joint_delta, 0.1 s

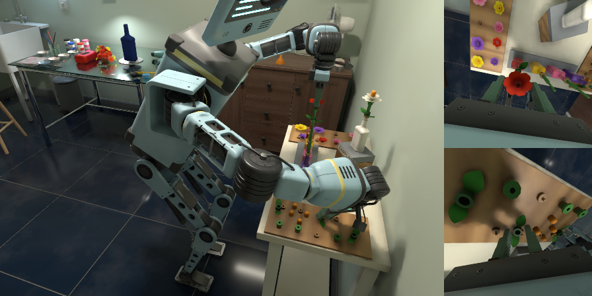R joints 113 40 -97 73 112 -89 88, 533 -255 808, -37 23 -90, -80 -57 18, 29. L joints 137 33 -86 108 -73 98 -104, 452 119 1024, 0 0 -100, -1 -100 0, 56. Torso joints 364. Base. Camera 429 -973 1479, -25 80 -55, 95 31 1

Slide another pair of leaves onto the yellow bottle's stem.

R500500500500500500500483 L488502494509487490503496
